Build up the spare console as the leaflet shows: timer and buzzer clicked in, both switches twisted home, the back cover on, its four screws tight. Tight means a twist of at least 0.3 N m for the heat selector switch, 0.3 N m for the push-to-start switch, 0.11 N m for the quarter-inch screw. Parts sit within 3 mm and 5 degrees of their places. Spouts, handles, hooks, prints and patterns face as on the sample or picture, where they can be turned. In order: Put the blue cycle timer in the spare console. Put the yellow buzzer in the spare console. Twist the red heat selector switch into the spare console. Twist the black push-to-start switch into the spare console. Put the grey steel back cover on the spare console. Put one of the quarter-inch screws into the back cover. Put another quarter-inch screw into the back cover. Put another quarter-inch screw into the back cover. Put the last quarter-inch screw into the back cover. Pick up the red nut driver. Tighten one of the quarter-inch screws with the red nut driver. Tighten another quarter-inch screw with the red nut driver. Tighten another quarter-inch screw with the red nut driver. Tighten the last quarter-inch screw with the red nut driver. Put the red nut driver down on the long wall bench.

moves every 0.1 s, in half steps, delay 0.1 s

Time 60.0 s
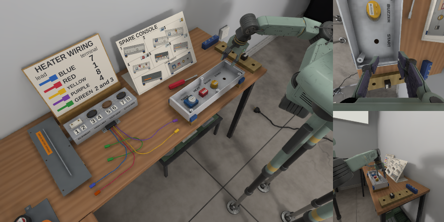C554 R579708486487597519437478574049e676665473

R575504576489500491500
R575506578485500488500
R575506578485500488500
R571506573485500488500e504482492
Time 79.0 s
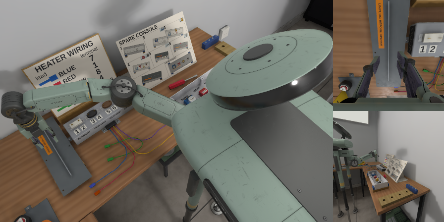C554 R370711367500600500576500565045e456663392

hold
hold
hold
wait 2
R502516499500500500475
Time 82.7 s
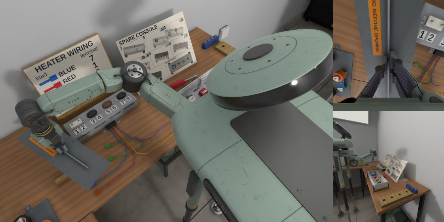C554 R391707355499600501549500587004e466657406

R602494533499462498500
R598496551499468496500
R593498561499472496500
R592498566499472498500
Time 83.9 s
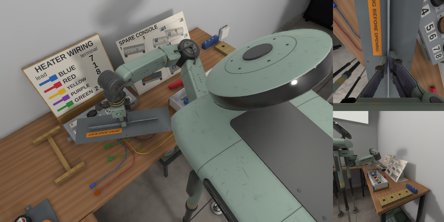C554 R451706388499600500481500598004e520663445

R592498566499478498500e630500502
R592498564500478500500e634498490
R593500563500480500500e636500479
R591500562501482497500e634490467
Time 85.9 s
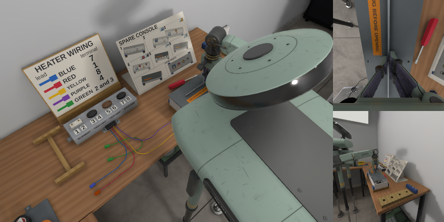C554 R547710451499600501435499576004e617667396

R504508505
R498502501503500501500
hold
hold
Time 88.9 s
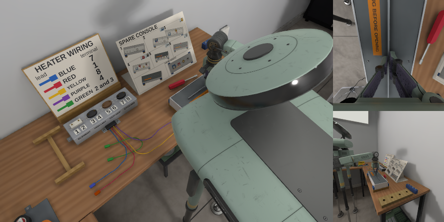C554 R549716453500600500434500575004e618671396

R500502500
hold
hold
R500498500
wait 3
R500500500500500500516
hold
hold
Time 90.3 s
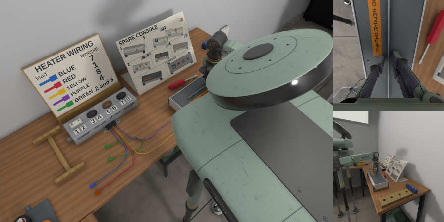C554 R549716453500600500434500575022e618671396

R500480500e495464491
R497468503497512499500e489438491
R491460511497538499500e483438499
R483464518500562500500e480460515
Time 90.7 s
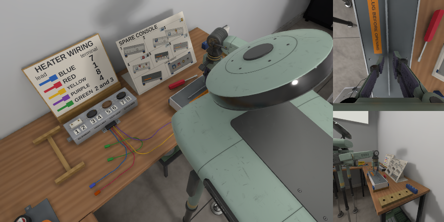C554 R549711453500600499439501579022e616664395

R479476524502576499500e480472522
R475490525500582500500e479470520
R476496527500584500500
R477496527500586500500e478480522
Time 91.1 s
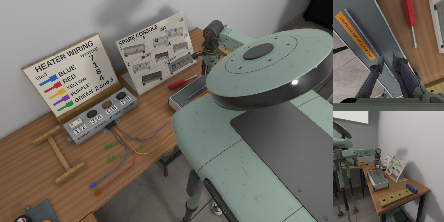C554 R544707459500600499491501600022e612656399

R479496524502584499500e486510532
R477498525502584499500e485506530
R477498525501580502500e481492524
R481496524501574502500e485502524
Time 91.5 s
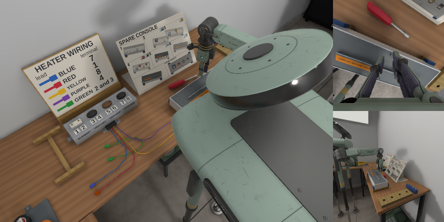C554 R539706464500600500551500586022e608655405

R488498515502548499500e490508520
R492500509502528499500
hold
hold
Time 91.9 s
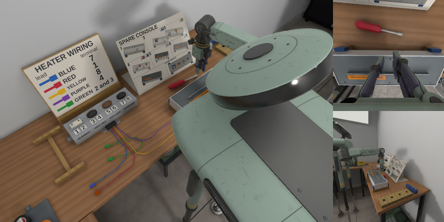C554 R537706467500600500575500566022e605655408

hold
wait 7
B500497500
B499492500
B499487500
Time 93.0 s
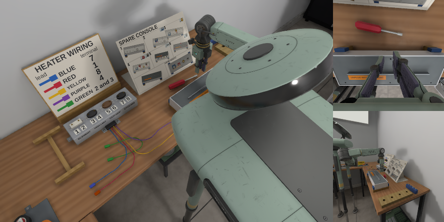C554 R537706467500600500575500566022e605655408

B499483500
B499479500
B498474500
B498471500
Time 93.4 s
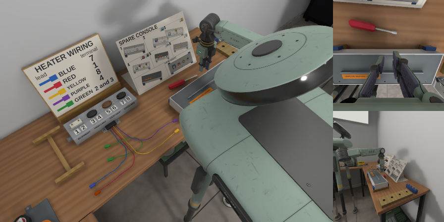C554 R543706470500600500575500566022e611655411

B498468501
B498465501
B498462500
B497459500
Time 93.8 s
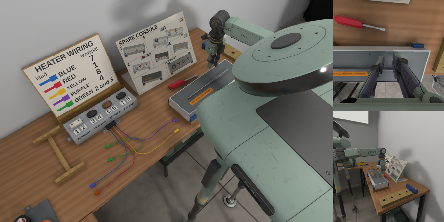C554 R555706476500600500575500566022e623655418

B497458500
B497457501
B497455501
B497454501
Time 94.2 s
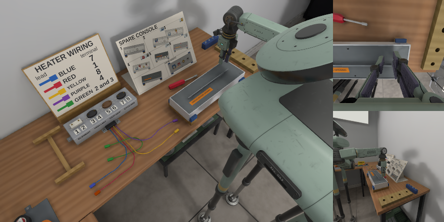C554 R571706484500600500575500566022e639655426

B497455500
B497457500
B497458500
B498459500
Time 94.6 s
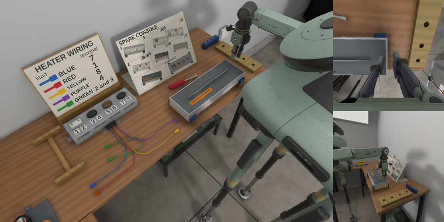C554 R588706493500600500575500566022e656655434

B498461500
B498464501
B498467501
B498470500
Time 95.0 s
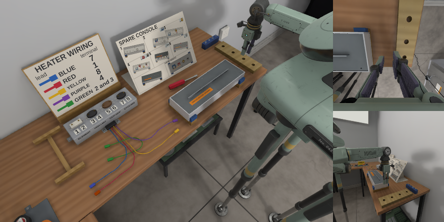C554 R603706501500600500575500566022e671655442

B498473500
B498477500
B499481500
B499486500
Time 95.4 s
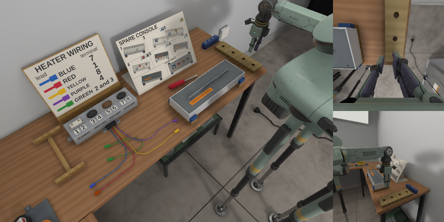C554 R613706506500600500575500566022e682655448

B499490500
hold
hold
hold
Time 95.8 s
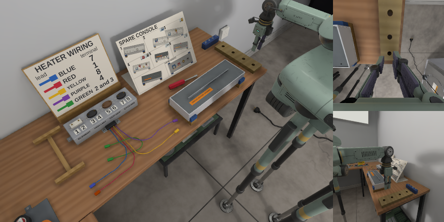C554 R617706508500600500575500566022e686655450

hold
hold
hold
hold
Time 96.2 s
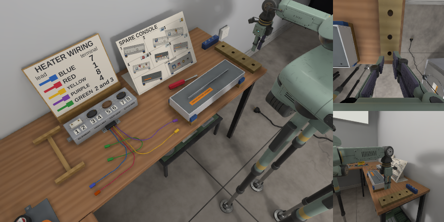C554 R617706508500600500575500566022e685655449

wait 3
R485500512504500501500
R464502525511500502500
R438504542521500506500
R420504557527500505500e469528553
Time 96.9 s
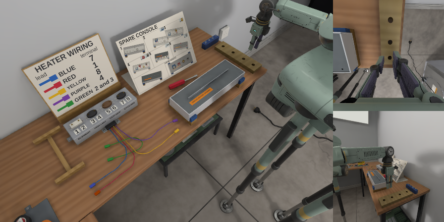C554 R612706511499600506575497566022e684654452

R408504565528500507500e459534565
R405508568523500507500
R404510567516500505500
R406510564
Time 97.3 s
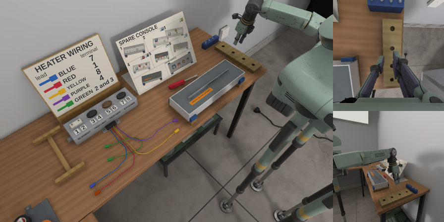C554 R593708525495597523575489565022e675658463

R408512563497502499500
R409514563489502498500
R408516563480500496500
R411522560475500494500
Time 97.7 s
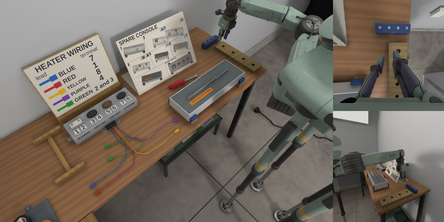C554 R573710539496598518576491565022e655659478

R421536552475500494500
R434550542479500494500
R462546526489500498500
R485534512
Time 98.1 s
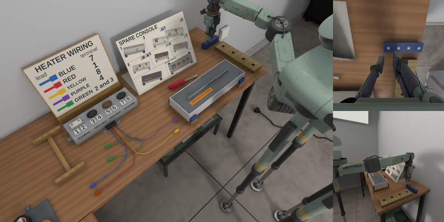C554 R558718549500600500575500566022e627666488

R499518503
hold
hold
hold
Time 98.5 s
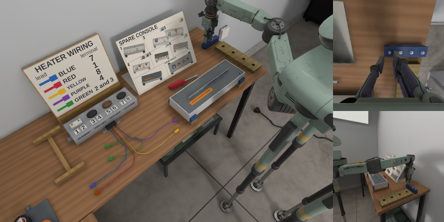C554 R557722549500600500575500566022e623668489

hold
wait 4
R499512504500500500493
R499524509
R501528508
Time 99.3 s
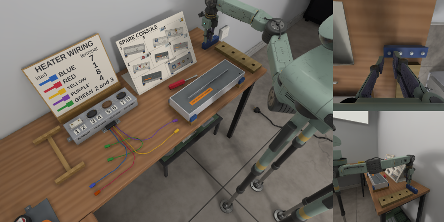C554 R557723550500600500575500566022e623669489

R499522504
R500512500
hold
hold
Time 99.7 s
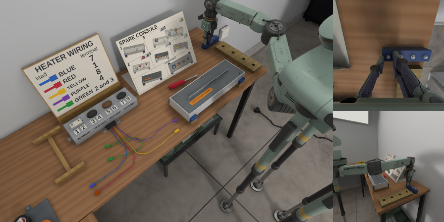C554 R557727551500600500575500566019e623671489

hold
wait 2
R500500500500500500485
hold
hold
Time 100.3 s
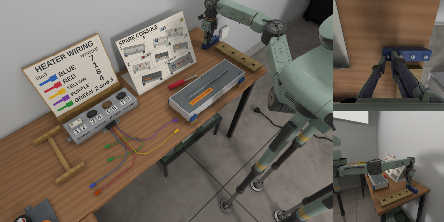C554 R557727551500600500575500566012e623671489

hold
hold
hold
hold
